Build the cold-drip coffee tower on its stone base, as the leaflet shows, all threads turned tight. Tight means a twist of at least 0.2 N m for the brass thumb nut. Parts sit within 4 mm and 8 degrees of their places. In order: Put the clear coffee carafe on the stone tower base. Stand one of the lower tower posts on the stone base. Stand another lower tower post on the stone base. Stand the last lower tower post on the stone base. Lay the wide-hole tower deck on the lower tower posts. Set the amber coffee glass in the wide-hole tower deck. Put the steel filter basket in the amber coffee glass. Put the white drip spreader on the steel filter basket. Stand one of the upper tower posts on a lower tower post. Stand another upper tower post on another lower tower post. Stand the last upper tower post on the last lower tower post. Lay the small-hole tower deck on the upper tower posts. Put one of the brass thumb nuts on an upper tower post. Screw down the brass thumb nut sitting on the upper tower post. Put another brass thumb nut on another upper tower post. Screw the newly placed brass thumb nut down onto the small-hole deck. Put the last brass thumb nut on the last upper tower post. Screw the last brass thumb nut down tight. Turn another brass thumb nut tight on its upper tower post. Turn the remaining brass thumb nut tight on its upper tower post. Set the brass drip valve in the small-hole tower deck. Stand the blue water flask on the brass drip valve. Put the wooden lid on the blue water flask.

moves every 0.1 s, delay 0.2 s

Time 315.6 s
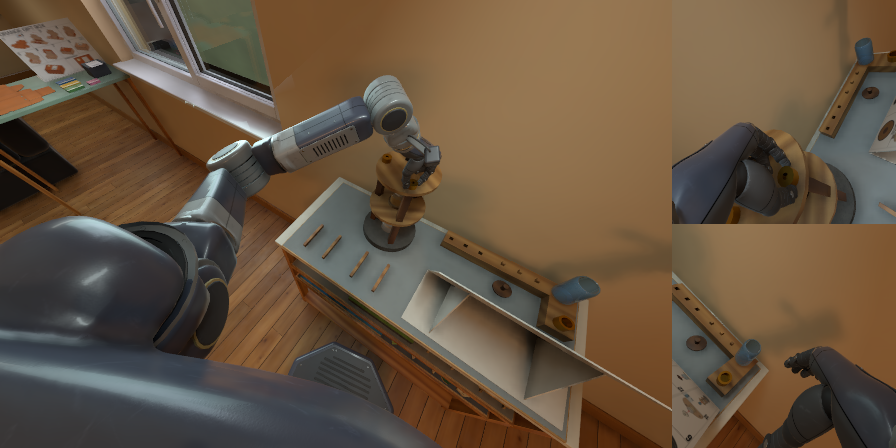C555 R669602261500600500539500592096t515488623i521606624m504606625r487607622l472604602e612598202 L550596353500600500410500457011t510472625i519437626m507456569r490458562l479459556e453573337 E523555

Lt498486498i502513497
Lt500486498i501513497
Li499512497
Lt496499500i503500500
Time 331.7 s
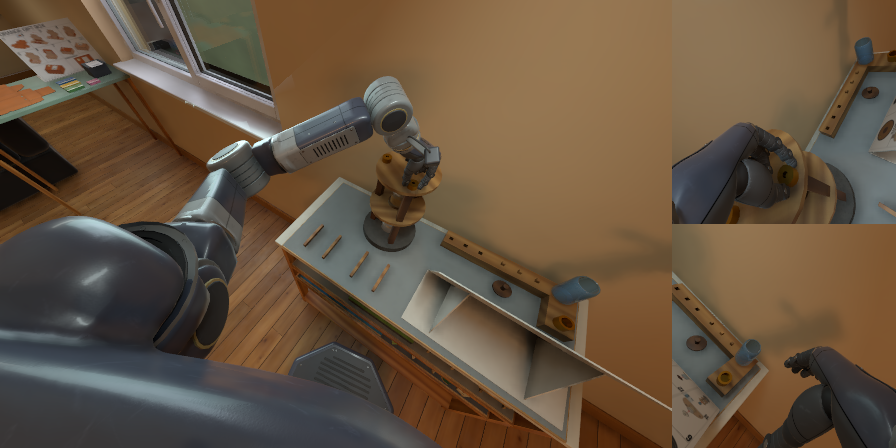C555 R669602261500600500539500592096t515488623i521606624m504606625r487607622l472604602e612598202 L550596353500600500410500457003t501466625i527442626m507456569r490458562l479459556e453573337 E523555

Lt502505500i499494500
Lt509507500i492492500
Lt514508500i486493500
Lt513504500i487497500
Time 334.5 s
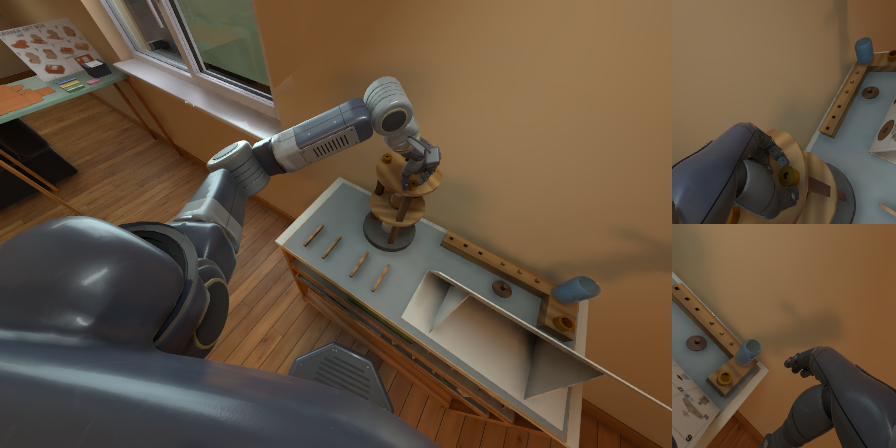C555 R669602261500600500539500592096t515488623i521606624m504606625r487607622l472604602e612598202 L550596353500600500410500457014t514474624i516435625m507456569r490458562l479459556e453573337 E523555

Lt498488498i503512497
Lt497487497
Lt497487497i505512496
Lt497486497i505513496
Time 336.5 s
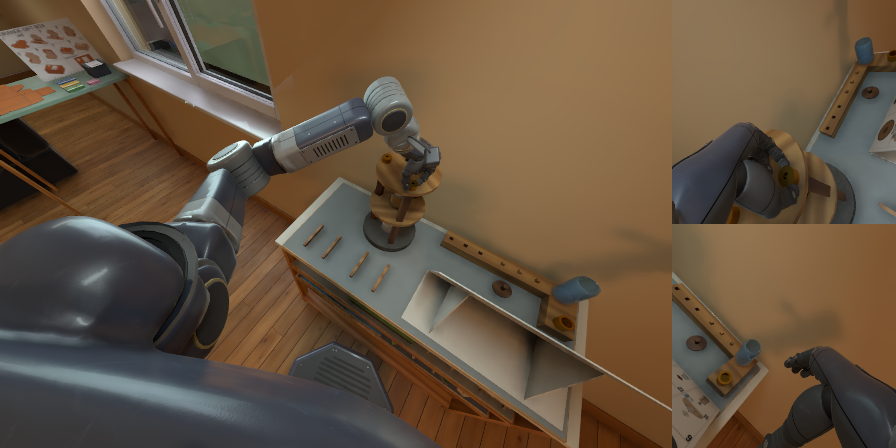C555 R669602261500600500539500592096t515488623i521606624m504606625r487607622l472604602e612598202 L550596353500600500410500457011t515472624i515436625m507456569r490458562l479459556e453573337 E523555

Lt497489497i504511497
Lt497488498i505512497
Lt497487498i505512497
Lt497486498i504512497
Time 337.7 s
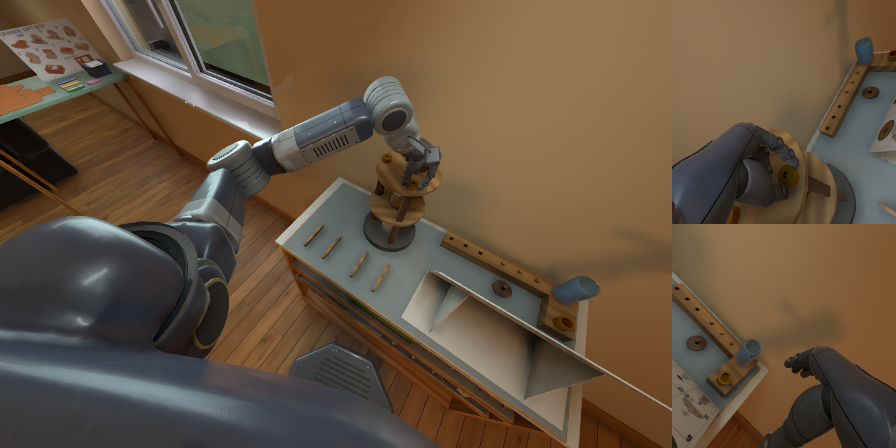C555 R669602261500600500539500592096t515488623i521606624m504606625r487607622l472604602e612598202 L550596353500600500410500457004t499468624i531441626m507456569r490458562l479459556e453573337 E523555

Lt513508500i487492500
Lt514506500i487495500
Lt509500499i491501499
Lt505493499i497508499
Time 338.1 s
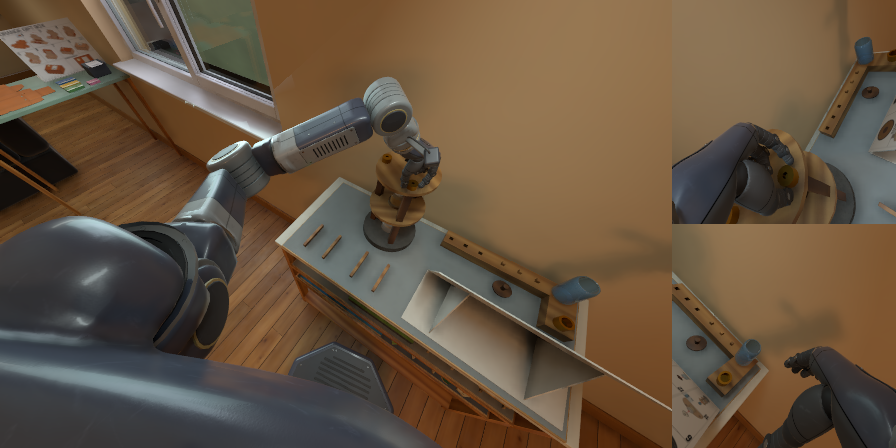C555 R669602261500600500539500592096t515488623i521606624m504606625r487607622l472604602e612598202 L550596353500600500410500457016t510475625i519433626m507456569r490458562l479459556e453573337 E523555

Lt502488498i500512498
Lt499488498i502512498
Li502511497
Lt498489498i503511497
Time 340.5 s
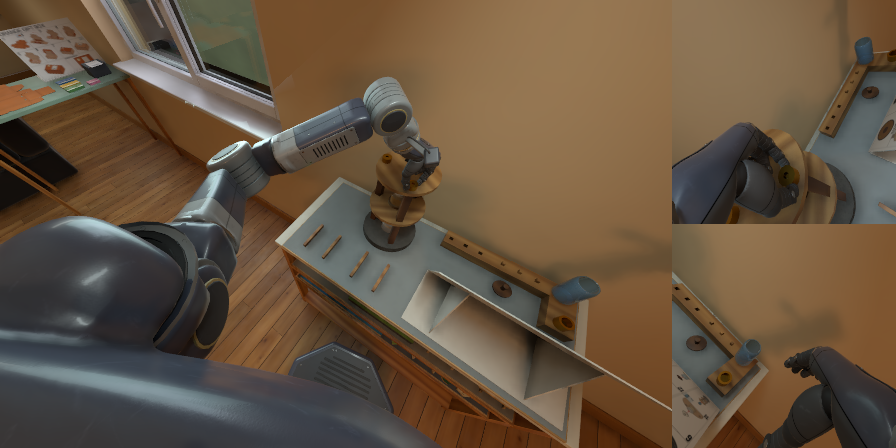C555 R669602261500600500539500592096t515488623i521606624m504606625r487607622l472604602e612598202 L550596353500600500410500457011t514472624i516437626m507456569r490458562l479459556e453573337 E523555

Lt496488498i504512497
Lt496487498i505512497
Lt497486498i505513497
Lt498485498i503513497
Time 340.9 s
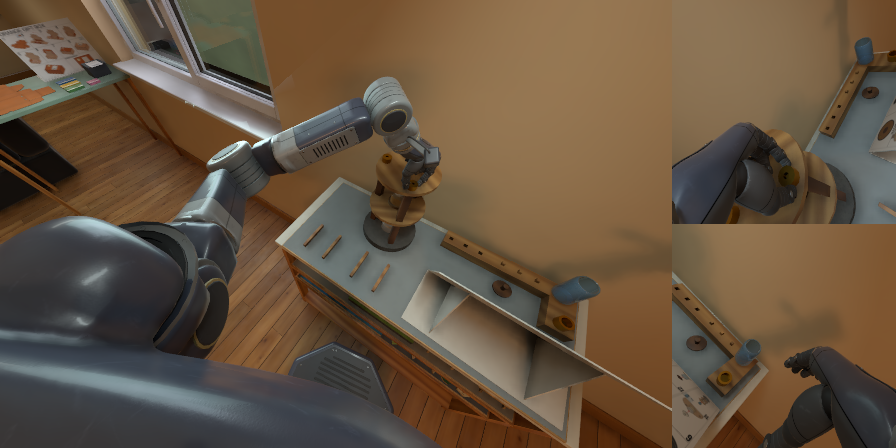C555 R669602261500600500539500592096t515488623i521606624m504606625r487607622l472604602e612598202 L550596353500600500410500457010t509471625i520437626m507456569r490458562l479459556e453573337 E523555

Lt499485498i501513497
Li499513496
Lt497498499i504502499
Lt496501499i505499499
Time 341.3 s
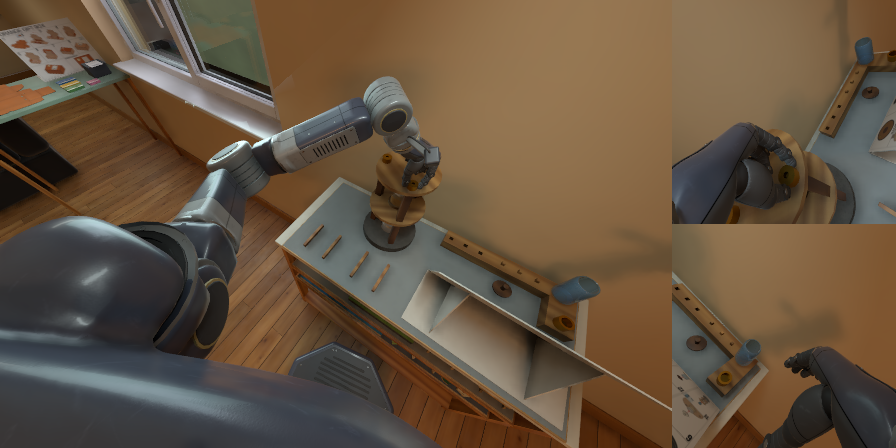C555 R669602261500600500539500592096t515488623i521606624m504606625r487607622l472604602e612598202 L550596353500600500410500457004t502467625i527441626m507456569r490458562l479459556e453573337 E523555

Lt497502500i503497500
Lt501505500i498494500
Lt509507500i492493500
Lt514507500i487493500
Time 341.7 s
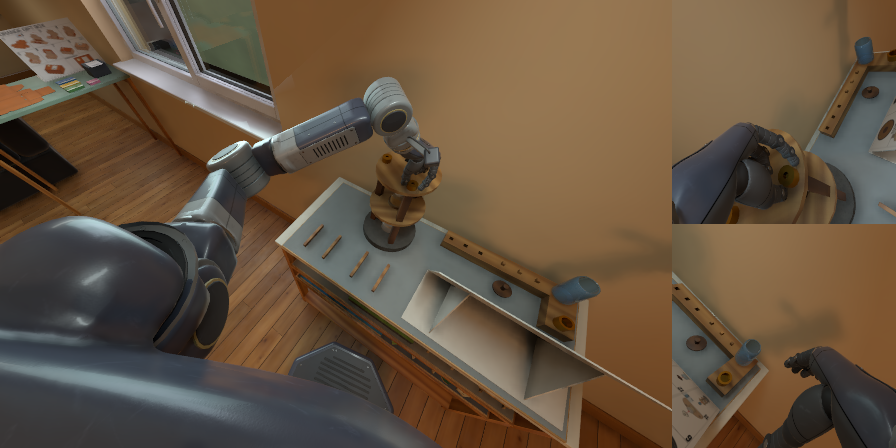C555 R669602261500600500539500592096t515488623i521606624m504606625r487607622l472604602e612598202 L550596353500600500410500457007t498469624i530439626m507456569r490458562l479459556e453573337 E523555

Lt514504500i488496500
Lt508499500i492502500
Lt504492499i497509499
Lt501488498i500513498
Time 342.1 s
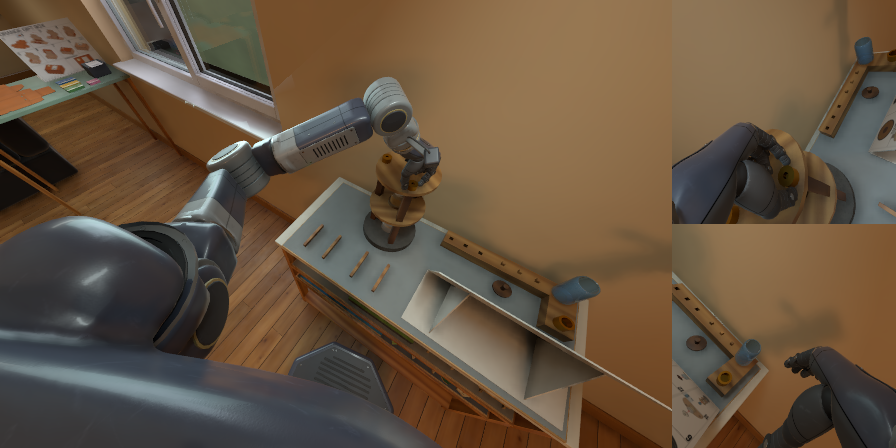C555 R669602261500600500539500592096t515488623i521606624m504606625r487607622l472604602e612598202 L550596353500600500410500457016t514475624i516433626m507456569r490458562l479459556e453573337 E523555

Lt499488497i502512497
hold
Lt498489498i504511497
Lt497488498
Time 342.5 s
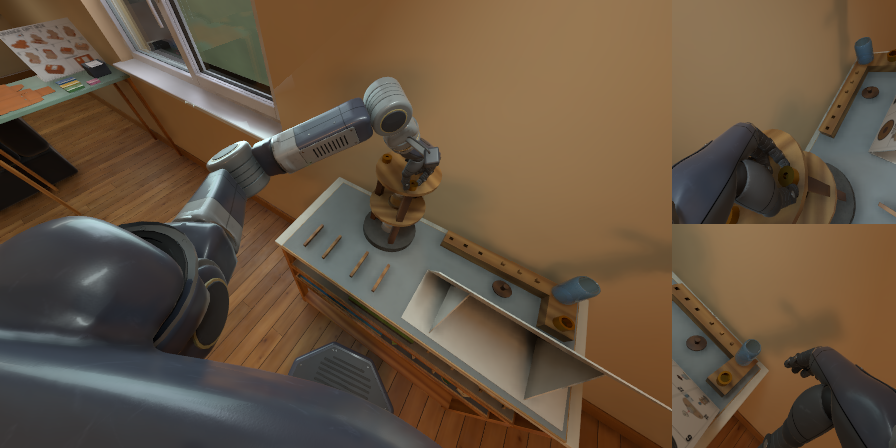C555 R669602261500600500539500592096t515488623i521606624m504606625r487607622l472604602e612598202 L550596353500600500410500457011t514472624i516436626m507456569r490458562l479459556e453573337 E523555

Lt496487498i504512497
Lt496486498i504513497
Lt497485498i504514497
L499500500t499485498
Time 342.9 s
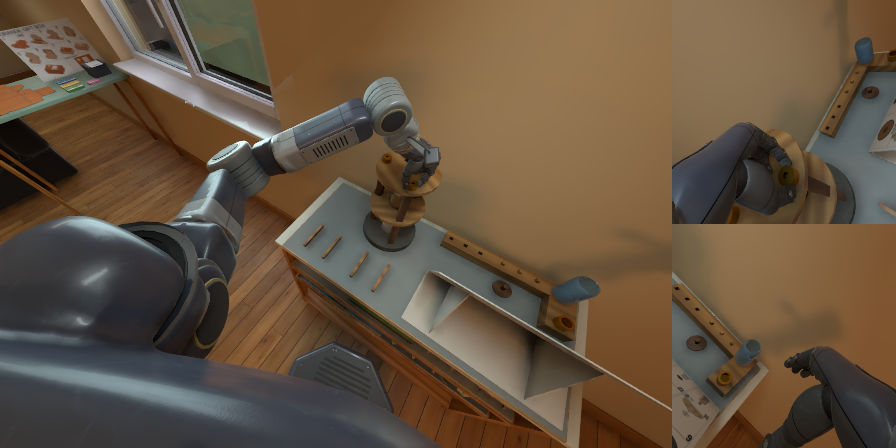C555 R669602261500600500539500592096t515488623i521606624m504606625r487607622l472604602e612598202 L550596353500600500410500457010t508471625i521437626m507456569r490458562l479459556e453573337 E523555

Lt501485498i500513496
Lt497497499i503503499
Lt496500499i504500499
Lt496502500i504498500
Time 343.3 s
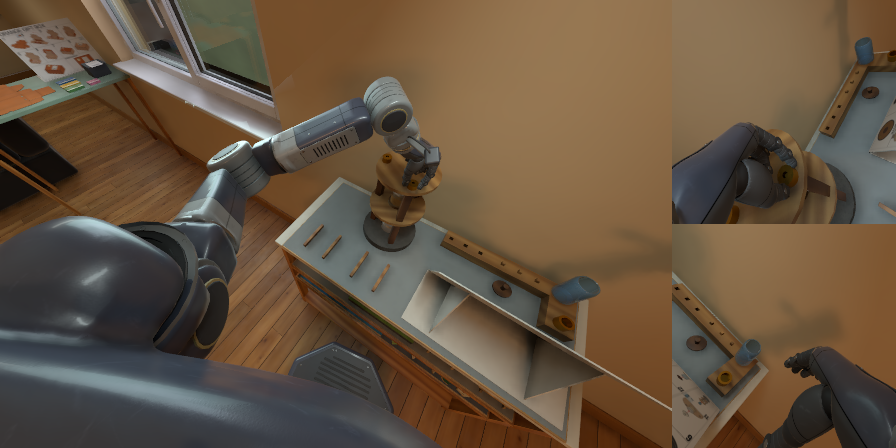C555 R669602261500600500539500592096t515488623i521606624m504606625r487607622l472604602e612598202 L550596353500600500410500457003t501466625i528442626m507456569r490458562l479459556e453573337 E523555

Lt500504500i501496500
Lt506507500i495493500
Lt512507500i488492500
Lt514506500i486494500
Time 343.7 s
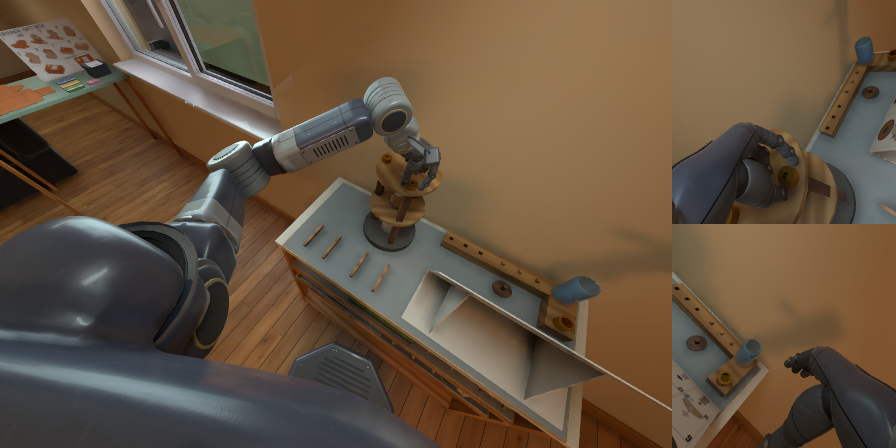C555 R669602261500600500539500592096t515488623i521606624m504606625r487607622l472604602e612598202 L550596353500600500410500457009t500470624i529438626m507456569r490458562l479459556e453573337 E523555

Lt510501500i490499500
Lt506494499i496506499
Lt503488498i500512498
Lt502487498i501513498
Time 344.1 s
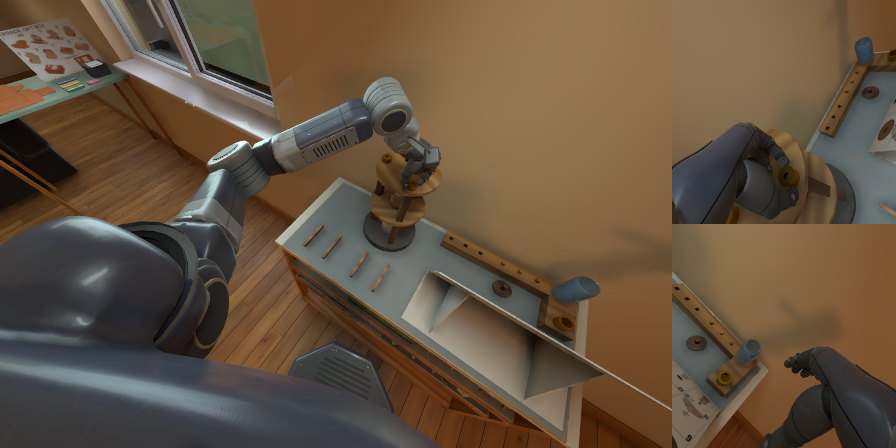C555 R669602261500600500539500592096t515488623i521606624m504606625r487607622l472604602e612598202 L550596353500600500410500457015t514474624i516434626m507456569r490458562l479459556e453573337 E523555

Lt499488497i502512497
Lt498488498i503512497
Lt497488497i504512496
Lt497487497i504512496
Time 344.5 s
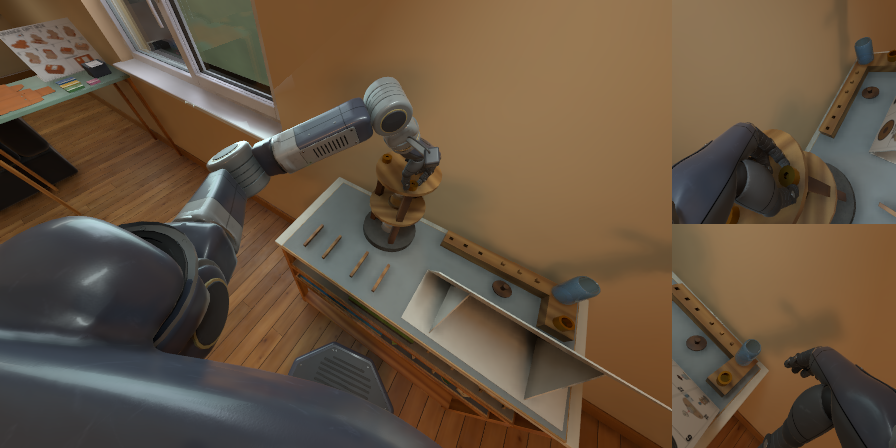C555 R669602261500600500539500592096t515488623i521606624m504606625r487607622l472604602e612598202 L550596353500600500410500457012t513473625i516436626m507456569r490458562l479459556e453573337 E523555

Lt497486497i504513496
Lt497485498i503513497
Lt498485498i502513497
Lt500485498i501513497
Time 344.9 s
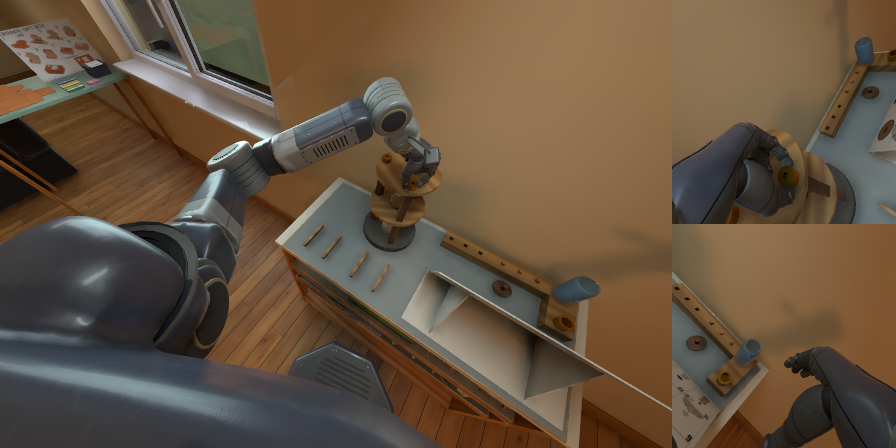C555 R669602261500600500539500592096t515488623i521606624m504606625r487607622l472604602e612598202 L550596353500600500410500457008t505470625i524439626m507456569r490458562l479459556e453573337 E523555

hold
Lt496498500i504501500
Lt495502500i505498500
Lt497503500i503496500
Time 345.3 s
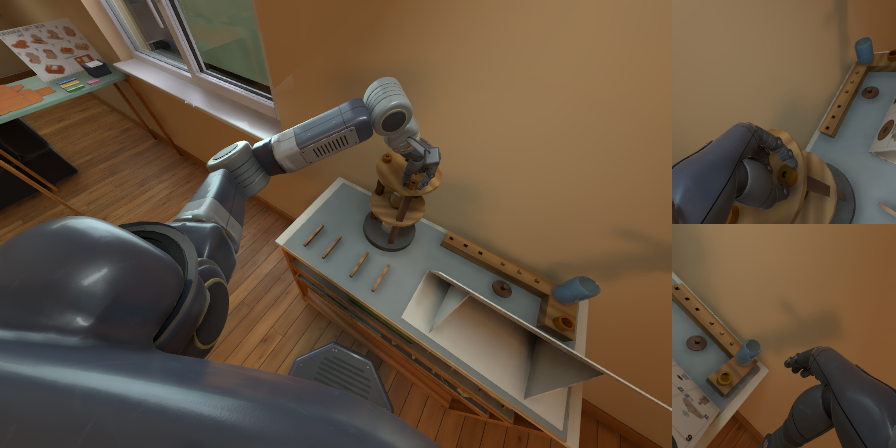C555 R669602261500600500539500592096t515488623i521606624m504606625r487607622l472604602e612598202 L550596353500600500410500457002t501466624i528443626m507456569r490458562l479459556e453573337 E523555

Lt503506500i498493500
Lt510508500i490492500
Lt514507500i486493500
Lt512503500i488497500
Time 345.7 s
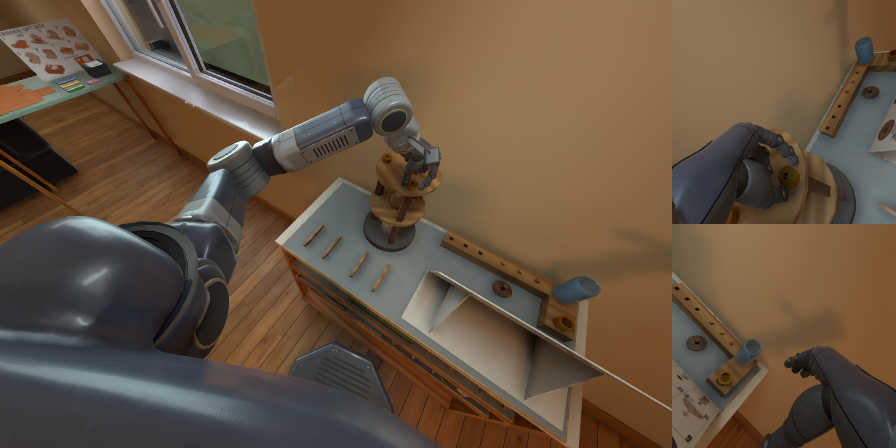C555 R669602261500600500539500592096t515488623i521606624m504606625r487607622l472604602e612598202 L550596353500600500410500457013t505473625i525434626m507456569r490458562l479459556e453573337 E523555

Lt508497499i494504499
Lt504490498i499510498
Lt502487498i501513498
Lt499488498
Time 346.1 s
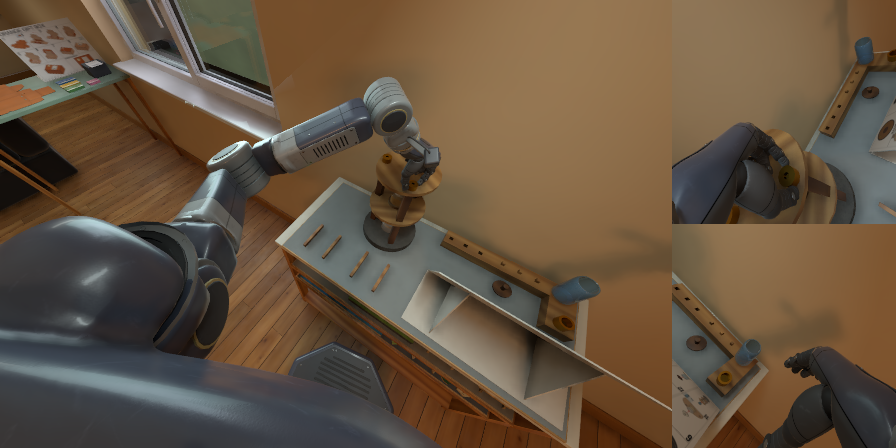C555 R669602261500600500539500592096t515488623i521606624m504606625r487607622l472604602e612598202 L550596353500600500410500457013t514474624i516435625m507456569r490458562l479459556e453573337 E523555

Lt498488498i502512497
Lt497488497i503512496
Lt497487497i504512496
Lt497486497i505512496
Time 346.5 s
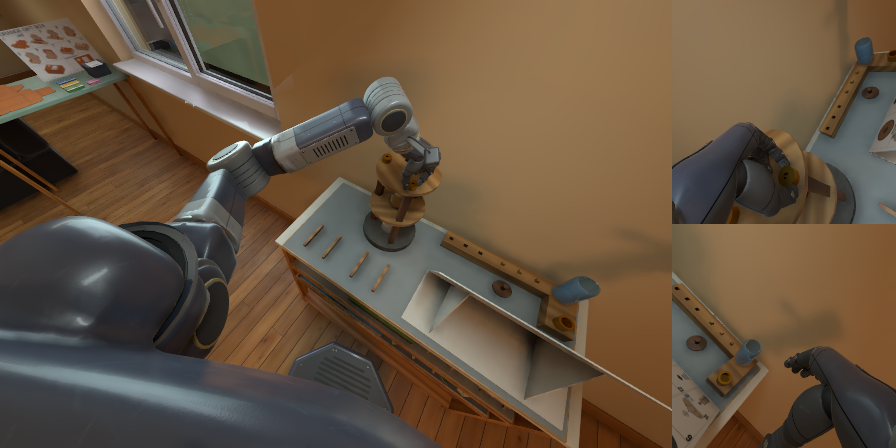C555 R669602261500600500539500592096t515488623i521606624m504606625r487607622l472604602e612598202 L550596353500600500410500457012t512473625i517436626m507456569r490458562l479459556e453573337 E523555

Lt497485498i504513497
Lt498485498i503513497
Lt500485498i501513497
Lt502486498i500513496
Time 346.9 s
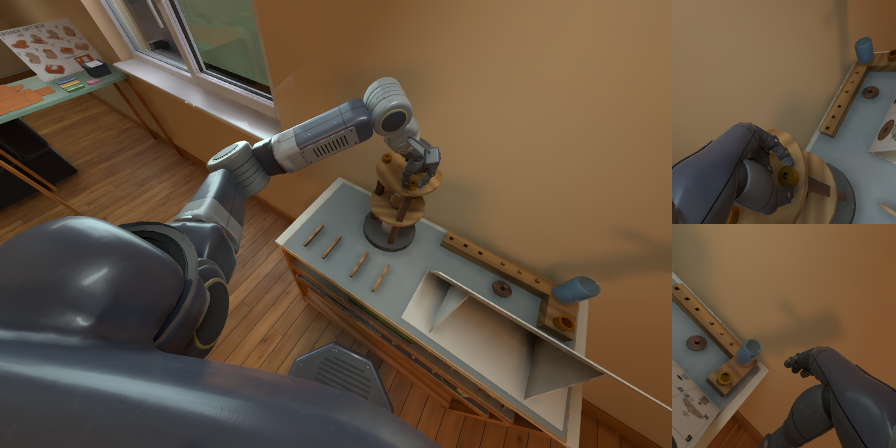C555 R669602261500600500539500592096t515488623i521606624m504606625r487607622l472604602e612598202 L550596353500600500410500457006t504469624i525440626m507456569r490458562l479459556e453573337 E523555

Lt498498500i503502500
Lt496501500i504499500
L499500499t496502500i503497500
Lt500504500i499495500
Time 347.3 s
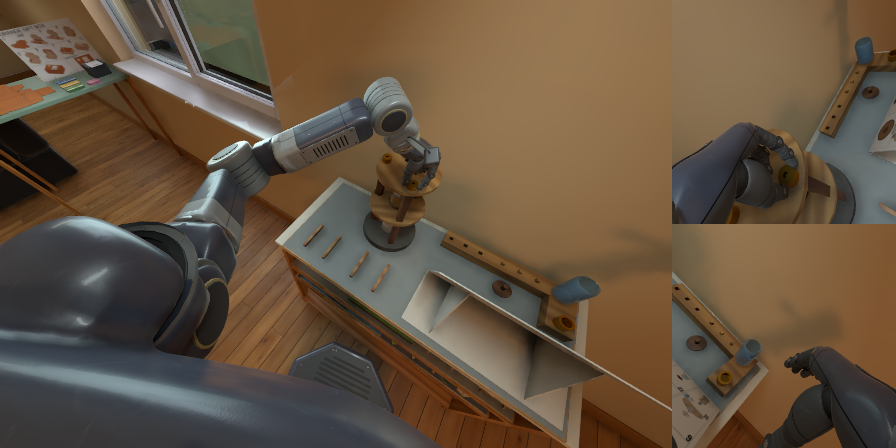C555 R669602261500600500539500592096t515488623i521606624m504606625r487607622l472604602e612598202 L550596353500600500410500457004t500467624i529442626m507456569r490458562l479459556e453573337 E523555

Lt508507500i493493500
Lt514508500i488493500
Lt514506500i487495500
Lt509500499i491501499
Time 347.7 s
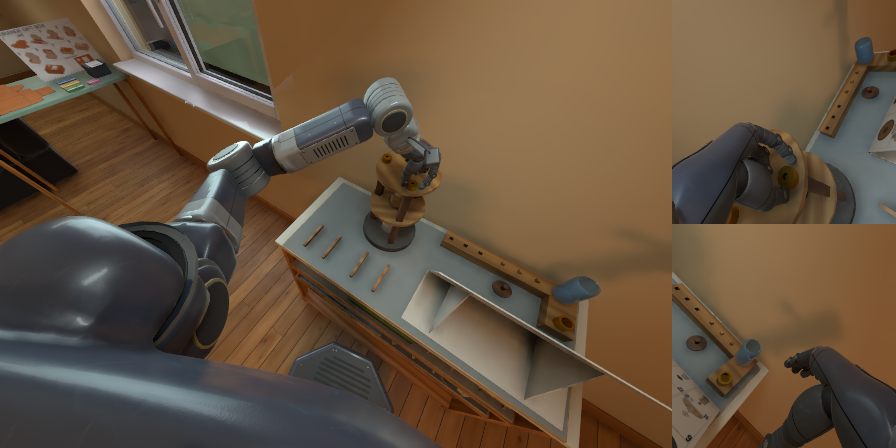C555 R669602261500600500539500592096t515488623i521606624m504606625r487607622l472604602e612598202 L550597353500600500410500457015t508474625i522433626m507456569r490458562l479459556e453573337 E523555

Lt505493499i497507499
Lt502488498i500512498
Lt499488498i501512498
Li502511497
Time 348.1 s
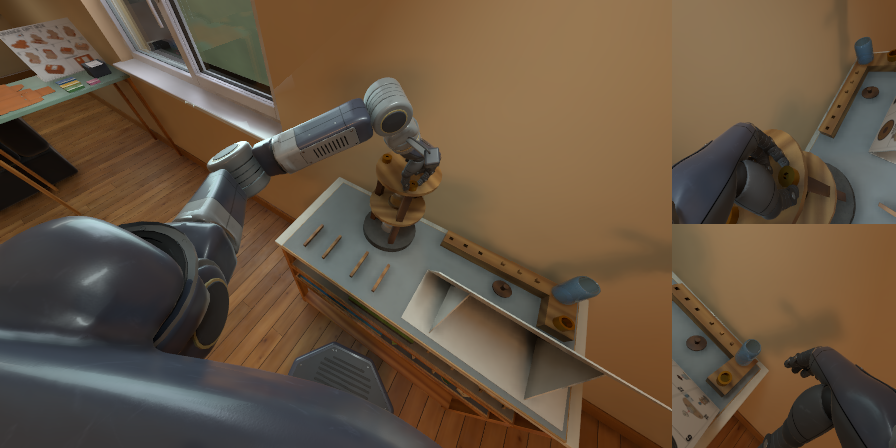C555 R669602261500600500539500592096t515488623i521606624m504606625r487607622l472604602e612598202 L550597353500600500410500457012t515472624i516436625m507456569r490458562l479459556e453573337 E523555

Lt498489498i503511497
Lt497488498i504511497
Lt497487498i504512497
Lt497486498i504512497
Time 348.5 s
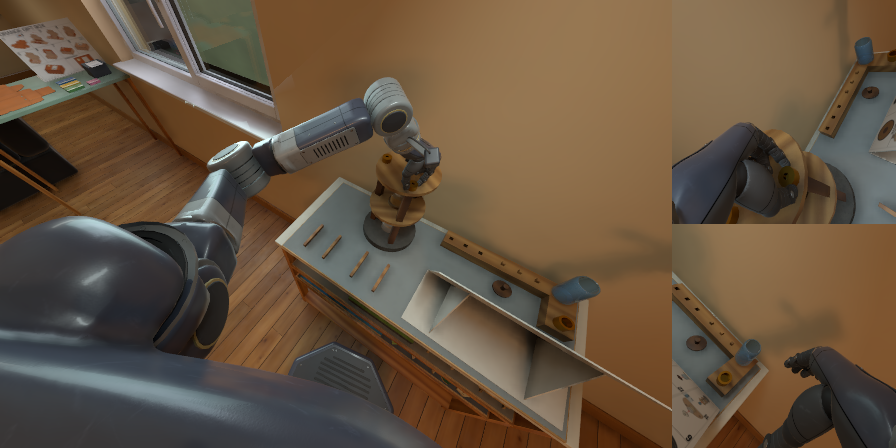C555 R669602261500600500539500592096t515488623i521606624m504606625r487607622l472604602e612598202 L550596353500600500410500457011t512472625i518437626m507456569r490458562l479459556e453573337 E523555

Lt498486498i504513497
Lt499485498i503513497
Li501513497
Lt497497500i502503500
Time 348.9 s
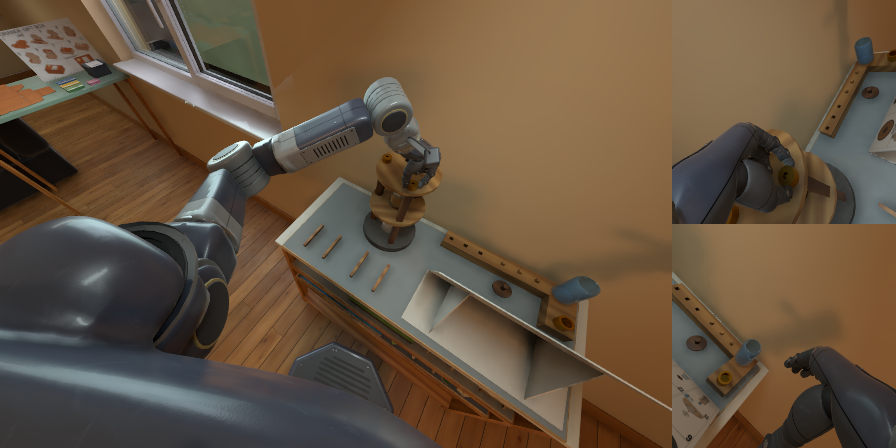C555 R669602261500600500539500592096t515488623i521606624m504606625r487607622l472604602e612598202 L550596353500600500410500457004t503467625i526441626m507456569r490458562l479459556e453573337 E523555

Lt496500500i503500500
Lt496502500i504498500
Lt499503499i502496499
Lt505506500i496493500
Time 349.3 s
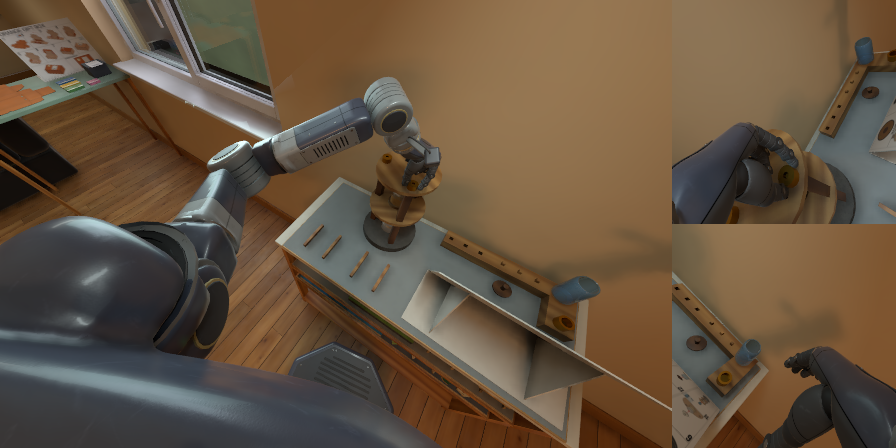C555 R669602261500600500539500592096t515488623i521606624m504606625r487607622l472604602e612598202 L550597353500600500410500457005t498468625i531441626m507456569r490458562l479459556e453573337 E523555

Lt511508500i489492500
Lt514507500i486494500
Lt511502499i489498499
Lt507496499i495505499
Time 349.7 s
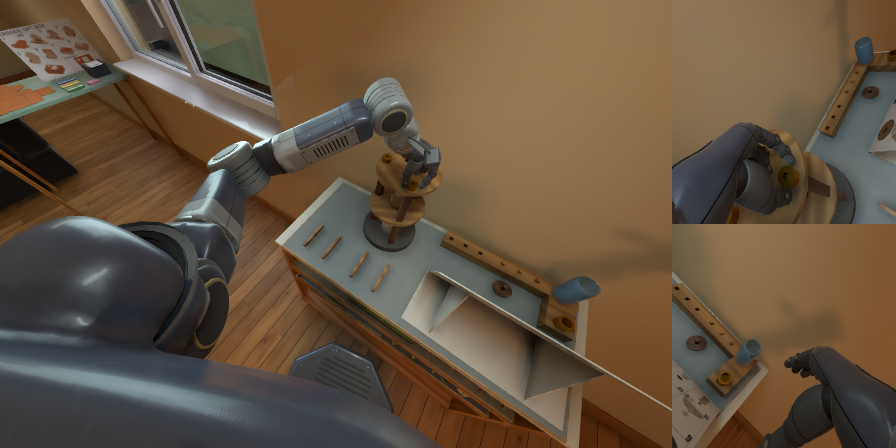C555 R669602261500600500539500592096t515488623i521606624m504606625r487607622l472604602e612598202 L550597353500600500410500457016t511475624i519433626m507456569r490458562l479459556e453573337 E523555

Lt503489498i499511498
Lt502487498i501513498
Lt499489498
Lt498489498i503511497
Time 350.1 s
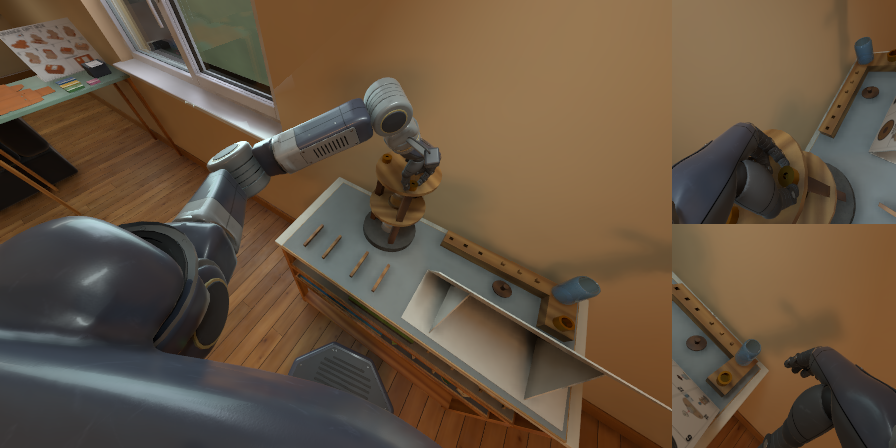C555 R669602261500600500539500592096t515488623i521606624m504606625r487607622l472604602e612598202 L550596353500600500410500457011t514472624i515436626m507456569r490458562l479459556e453573337 E523555

Lt497489498i504511497
Lt497488498i505512497
Lt496487498i504512497
Lt497486498i504513497
Lt498486498
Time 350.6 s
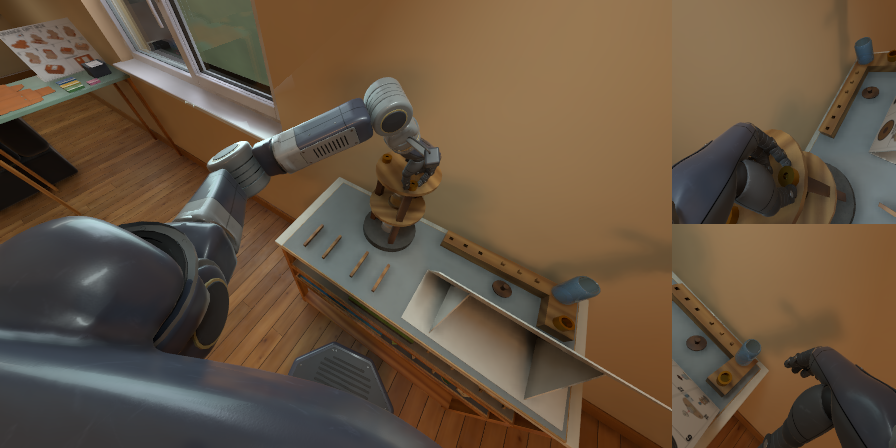C555 R669602261500600500539500592096t515488623i521606624m504606625r487607622l472604602e612598202 L550596353500600500410500457009t509471625i521438626m507456569r490458562l479459556e453573337 E523555

Lt500485498i501513496
hold
Lt497498500i504502500
Lt496501500i505499500
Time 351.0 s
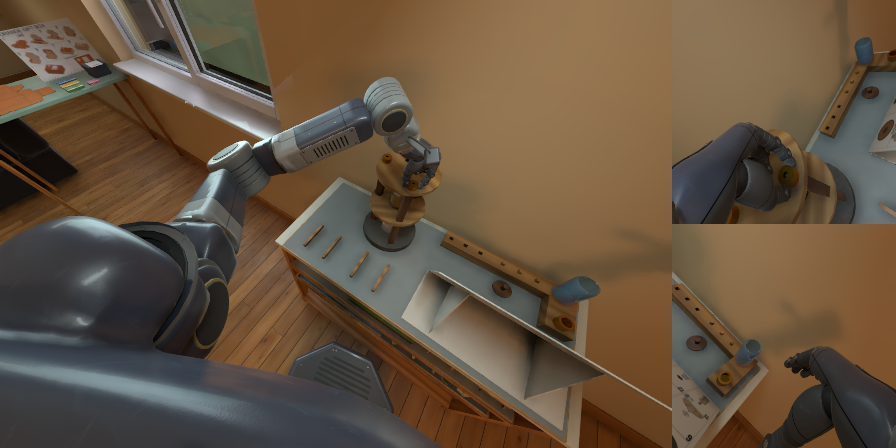C555 R669602261500600500539500592096t515488623i521606624m504606625r487607622l472604602e612598202 L550596353500600500410500457004t503467625i526441626m507456569r490458562l479459556e453573337 E523555

Lt497502500i504498500
Lt501505500i498494500
L498500499t508507500i491492500
Lt514508500i487493500
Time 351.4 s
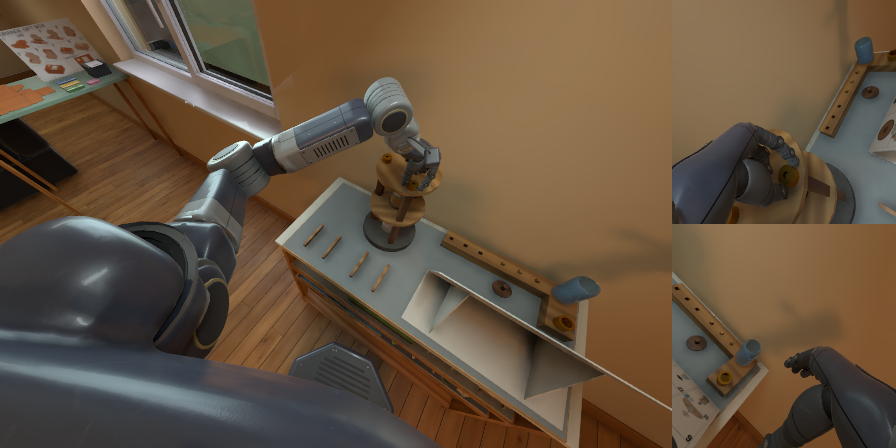C555 R669602261500600500539500592096t515488623i521606624m504606625r487607622l472604602e612598202 L550597353500600500410500457006t499469625i531439626m507456569r490458562l479459556e453573337 E523555

Lt514504500i488497500
Lt509499499i493502499
Lt504492498i497509498
Lt501488498i500512498
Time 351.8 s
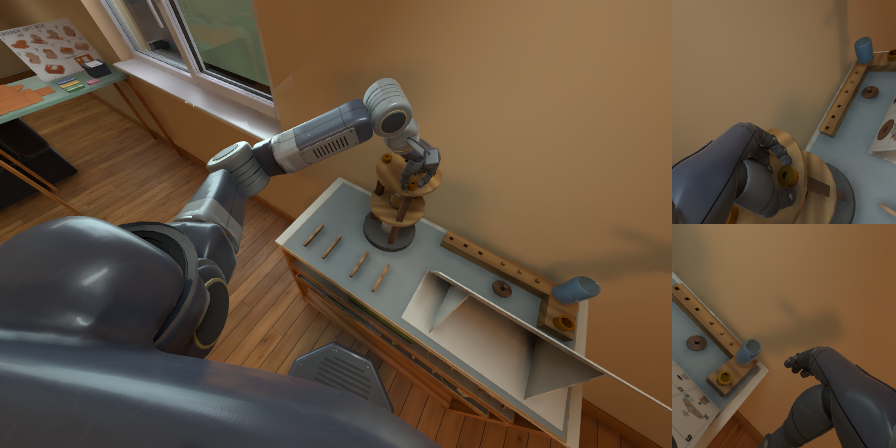C555 R669602261500600500539500592096t515488623i521606624m504606625r487607622l472604602e612598202 L550597353500600500410500457016t513475625i517433626m507456569r490458562l479459556e453573337 E523555

Lt498489498i501512498
Lt498489498i502511497
Lt497489498i503511497
Lt497488498i504511497
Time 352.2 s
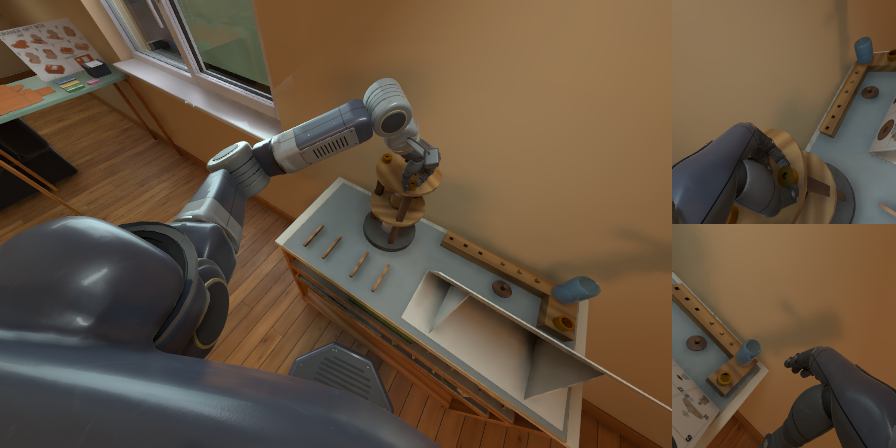C555 R669602261500600500539500592096t515488623i521606624m504606625r487607622l472604602e612598202 L550597353500600500410500457011t514472624i515437626m507456569r490458562l479459556e453573337 E523555

Lt497487498i505512497
Lt497486498i505512497
Lt498486498i504513497
Lt499485498i502513497
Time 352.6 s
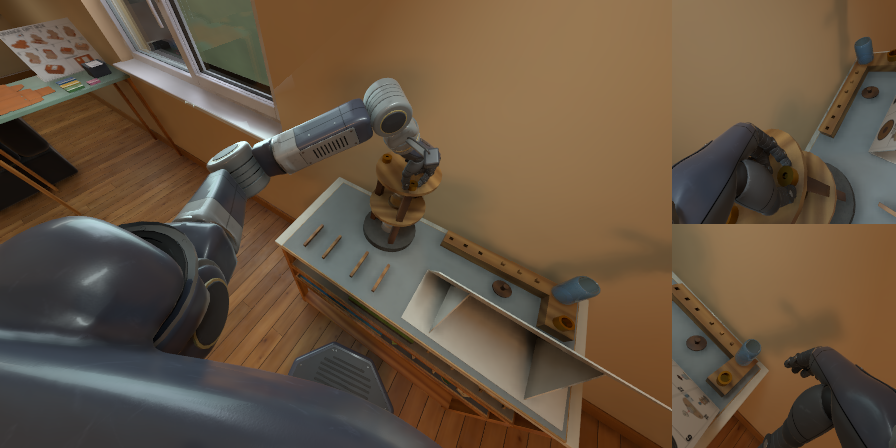C555 R669602261500600500539500592096t515488623i521606624m504606625r487607622l472604602e612598202 L550597353500600500410500457010t509471625i521437626m507456569r490458562l479459556e453573337 E523555

L499500500i500513497
Lt496497500i502502500
Lt496501500i504499500
Lt496502500i504497500
